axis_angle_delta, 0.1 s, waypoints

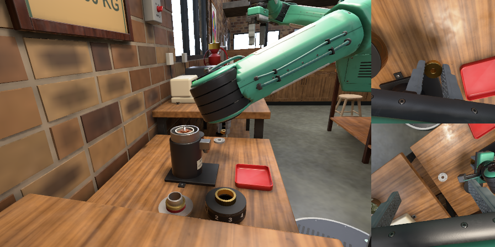R 424 19 467, 0 0 -100, 0 100 0, 110. L 484 197 129, 0 0 -100, -100 8 0, 26. Camera 119 901 429, 59 -74 -32, -79 -61 -6

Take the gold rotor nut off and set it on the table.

right position: 0.0 0.0 0.0; rotation: 0.74 -0.67 0.03 0.1
left position: -0.8 -2.3 -6.5; rotation: -0.04 0.00 -1.00 10.0; gripper: 0.0
